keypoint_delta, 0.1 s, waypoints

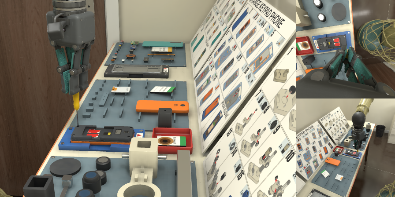R -153 282 748, -2 100 0, -88 -1 48, 6. Base. Camera 404, 0 39 92, 100 0 0

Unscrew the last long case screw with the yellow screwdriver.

R500499500495499502506500497 B500500500
